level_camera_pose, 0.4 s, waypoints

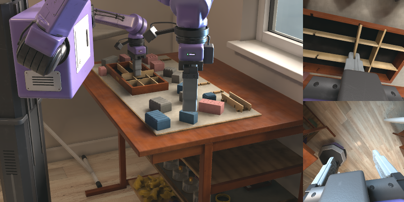R 80 360 919, 0 100 0, -8 0 -100, 94. L -67 625 1881, 1 100 0, 39 0 -92, 3. Base. Camera 679, 0 37 93, 100 1 0
R520590480500600500492500400094 L483656720501600500539500408003 B500500500

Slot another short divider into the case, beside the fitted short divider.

L483657721500600500539500408000 B500500501
